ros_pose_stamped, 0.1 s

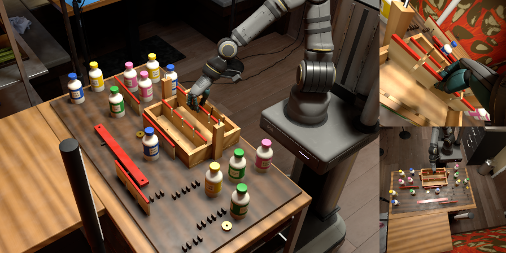R 374 -197 109, 4 -2 -100, 100 -5 4, 1, tips 13 32 104, 21 45 106, 6 46 105. Base. Camera 996 613 977, -43 -59 -68, -81 58 0
pose: {position: {x: 0.3742, y: -0.1973, z: 0.1095}, orientation: {x: 0.724, y: 0.690, z: 0.006, w: 0.020}}
gripper: {position: 0.0013}
thumb: {thumb_x: 0.0129, thumb_y: 0.0315, thumb_z: 0.1044}
index: {index_x: 0.0208, index_y: 0.0448, index_z: 0.1057}
middle: {middle_x: 0.0055, middle_y: 0.0459, middle_z: 0.1052}
base: {forward: 0.0000, left: 0.0000, turn_left: 0.000}

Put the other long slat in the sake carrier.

pose: {position: {x: 0.3735, y: -0.1973, z: 0.0854}, orientation: {x: 0.724, y: 0.690, z: 0.005, w: 0.020}}
gripper: {position: 0.0000}
thumb: {thumb_x: 0.0130, thumb_y: 0.0377, thumb_z: 0.1024}
index: {index_x: 0.0188, index_y: 0.0401, index_z: 0.1044}
middle: {middle_x: 0.0050, middle_y: 0.0445, middle_z: 0.1040}
base: {forward: 0.0000, left: -0.0002, turn_left: 0.000}
